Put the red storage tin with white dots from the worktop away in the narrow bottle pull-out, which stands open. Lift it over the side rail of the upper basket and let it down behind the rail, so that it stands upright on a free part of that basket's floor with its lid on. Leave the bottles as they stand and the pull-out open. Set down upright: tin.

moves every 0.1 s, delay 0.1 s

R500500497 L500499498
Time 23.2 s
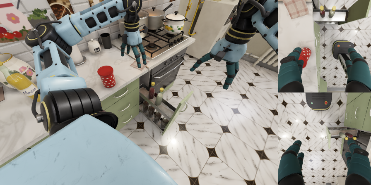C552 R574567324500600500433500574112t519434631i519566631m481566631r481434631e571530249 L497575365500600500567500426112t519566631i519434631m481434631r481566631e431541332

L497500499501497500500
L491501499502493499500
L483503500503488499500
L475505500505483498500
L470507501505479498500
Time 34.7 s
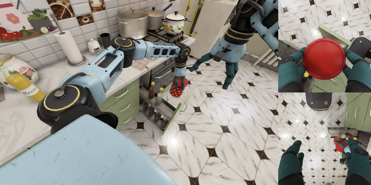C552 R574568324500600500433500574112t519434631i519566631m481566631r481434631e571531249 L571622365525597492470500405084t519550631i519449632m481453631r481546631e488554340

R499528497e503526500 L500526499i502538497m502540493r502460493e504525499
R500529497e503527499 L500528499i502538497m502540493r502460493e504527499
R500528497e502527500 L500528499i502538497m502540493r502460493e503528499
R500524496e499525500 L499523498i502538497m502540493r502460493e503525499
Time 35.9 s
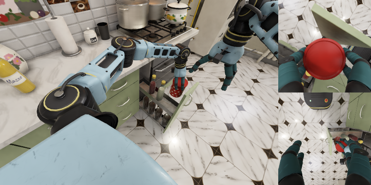C552 R574569324500600500433500574112t519434631i519566631m481566631r481434631e572531249 L571624365525597492470500405084t519550631i519449632m481453631r481546631e488554340

R500528497e497530501 L500527499i502538497m502540493r502460493e503530499
R500529497e497531501 L500528498i502538497m502540493r502460493e502531499
R500529498e497532501 L499529498i502538497m502540493r502460493e502532499
R500526498e496529502 L499525498i502538497m502540493r502460493e502529499
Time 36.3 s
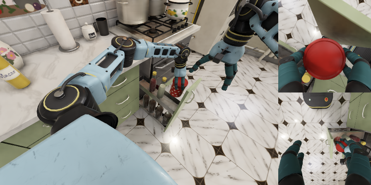C552 R574569324500600500433500574112t519434631i519566631m481566631r481434631e572531249 L571623365525597492470500405084t519550631i519449632m481453631r481546631e488553340

R499519498e493525502 L499519499i502538497m502540493r502460493e501525500
R499511497e493517502 Li502538497m502540493r502460493
R499505497e494509501 Li502538497m502540493r502460493
Li502538497m502540493r502460493
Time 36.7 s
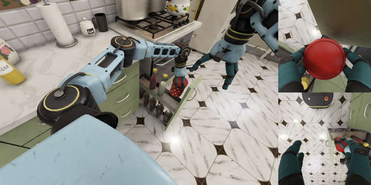C552 R574567324500600500433500574112t519434631i519566631m481566631r481434631e571530249 L571622365525597492470500405084t519550631i519449632m481453631r481546631e488553340

Li502538497m502541493r502460493
Li502538497m502541493r502460493
Li502538497m502540493r502460493
Li502538497m502540493r502460493
L499502498i502538497m502541493r502460493
L498518500i502538497m502541493r502460493
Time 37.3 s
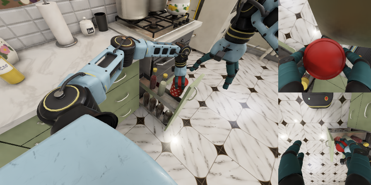C552 R574567324500600500433500574112t519434631i519566631m481566631r481434631e570530249 L571622366525597492470500405084t519550631i519449632m481453631r481546631e488553341

L496537501i502538497m502541493r502460493
L496556502i502538497m502541493r502460493
L496566501i502538497m502541493r502460493
L497567500i502538497m502541493r502460493
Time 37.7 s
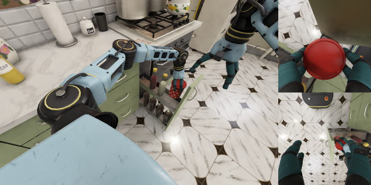C552 R574567324500600500433500574112t519434631i519566631m481566631r481434631e570530249 L571633366525597492470500405084t519550631i519449632m481453631r481546631e490560339

L498561499i502538497m502541493r502460493
L499550498i502538497m502541493r502460493
L499539498i502538497m502541493r502460493
L499525498501500500500i502538497m502541493r502460493
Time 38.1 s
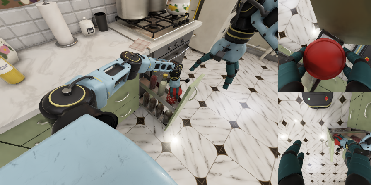C552 R574567324500600500433500574112t519434631i519566631m481566631r481434631e570530249 L570651366525597492470499405084t519550631i519449632m481453631r481546631e495569335

Li502538497m502541493r502460493
Li502538497m502541493r502460493
Li502538497m502541493r502460493
Li502538497m502541493r502460493
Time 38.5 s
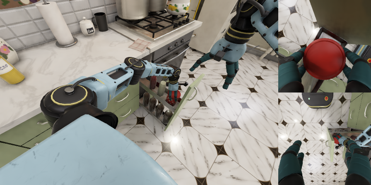C552 R574567324500600500433500574112t519434631i519566631m481566631r481434631e570530249 L570656366525597492470500405084t519550631i519449632m481453631r481546631e497571334

Li502538497m502541493r502460493
Li502538497m502541493r502460493
L500501499i502538497m502541493r502460493
L500503499i502538497m502541493r502460493
L500505499i502537497m502541493r502460493
L499506499i502537497m502541493r502460493
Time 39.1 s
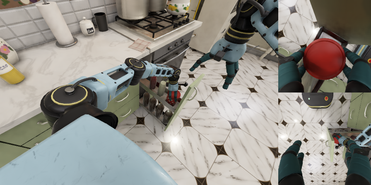C552 R574567324500600500433500574112t519434631i519566631m481566631r481434631e570530249 L570657366525597492470500405084t519550631i519449632m481453631r481546631e497572333

L499506498i502537497m502541493r502460493
L499507498i502537497m502541493r502460493
L499498498i502538497m502541493r502460493
Li502538497m502541493r502461493
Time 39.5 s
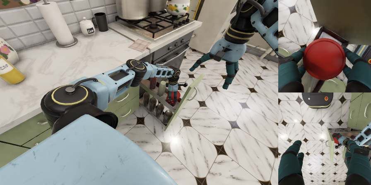C552 R574567324500600500433500574112t519434631i519566631m481566631r481434631e571530250 L570658367525597492470500405084t519550631i519449632m481453631r481546631e499573332

Li502538497m502541493r502461493
Li502538497m502541493r502461493
Li502538497m502541493r502461493
Li502537497m502541493r502461493
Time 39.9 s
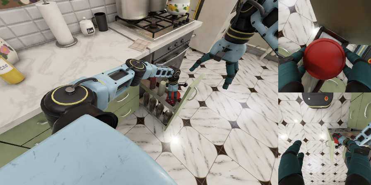C552 R574567324500600500433500574112t519434631i519566631m481566631r481434631e570530249 L570658366525597492470500405085t519550631i519449632m481453631r481546631e498573333

Lt499484501i502525500m502527498r502474498
Lt500496500i500506500m500506500r500494500
Lt500501500i500499500m500498500r500502500
Lt500503500i500497500m500497500r500504500
Lt500506500i500494500m500492500r500509500
Lt500512501i500487500m500482500r500519500
Lt500514500i500487500m500481499r500518499
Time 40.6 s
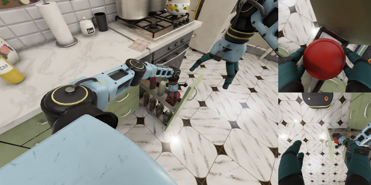C552 R574567324500600500433500574112t519434631i519566631m481566631r481434631e570530249 L570658366525597492470500405097t519556631i519443631m481446631r481553631e498573333

Lt500508499i500493499m500490499r500510499
Li500499500m500498500
Lm500502500
L500496499
L499488499m500501500
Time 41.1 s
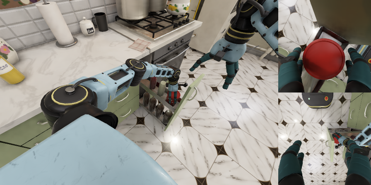C552 R574567324500600500433500574112t519434631i519566631m481566631r481434631e570530249 L570658366525597492470500405112t519566631i519434631m481433631r481566631e498573333

L499476499t500500501
L499462498
L499451498
L499445498
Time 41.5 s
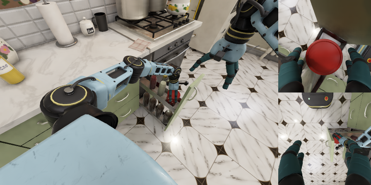C552 R574567324500600500433500574112t519434631i519566631m481566631r481434631e570530249 L570651366525597493470500405112t519566631i519434631m481434631r481566631e494567336

L499444498
L499451498
L499460498
L500475499
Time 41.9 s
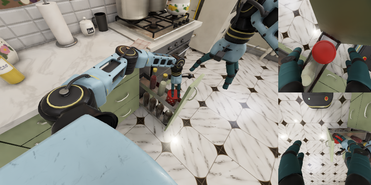C552 R574567324500600500433500574112t519434631i519566631m481566631r481434631e570530249 L570635366525597493470501405112t519566631i519434631m481434631r481566631e489559340

L500486499
hold
hold
hold
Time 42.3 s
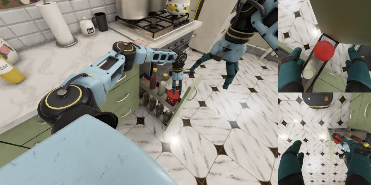C552 R574567324500600500433500574112t519434631i519566631m481566631r481434631e570530249 L570631366525597492470500405112t519566631i519434631m481434631r481566631e488558340

hold
hold
hold
hold
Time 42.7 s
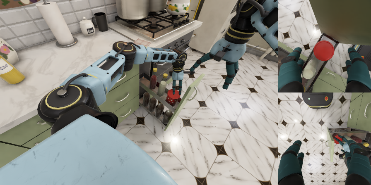C552 R574567324500600500433500574112t519434631i519566631m481566631r481434631e570530249 L570631366525597492470500405112t519566631i519434631m481434631r481566631e488558340

hold
hold
hold
hold
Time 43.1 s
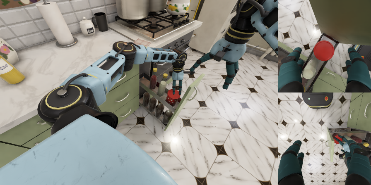C552 R574567324500600500433500574112t519434631i519566631m481566631r481434631e570530249 L570631366525597492470500405112t519566631i519434631m481434631r481566631e488558340

done
